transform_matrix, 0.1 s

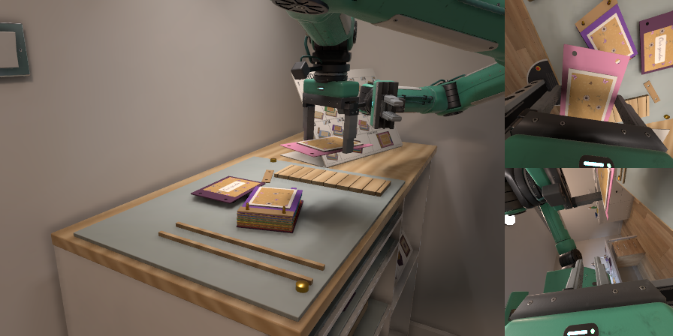R 375 59 204, -58 81 0, 0 0 -100, 22. L 454 224 155, 0 0 -100, 94 -34 0, 104. Base. Camera 94 936 335, 59 -76 -29, -79 -61 0
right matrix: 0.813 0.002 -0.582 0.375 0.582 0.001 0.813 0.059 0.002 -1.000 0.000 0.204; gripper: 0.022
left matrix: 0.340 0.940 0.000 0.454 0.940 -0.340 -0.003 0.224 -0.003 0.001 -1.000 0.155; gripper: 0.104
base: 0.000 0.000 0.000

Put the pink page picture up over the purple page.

right matrix: 0.813 0.003 -0.583 0.375 0.583 0.003 0.813 0.059 0.004 -1.000 0.001 0.205
left matrix: 0.189 0.982 0.006 0.471 0.982 -0.189 0.002 0.236 0.003 0.005 -1.000 0.141; gripper: 0.098
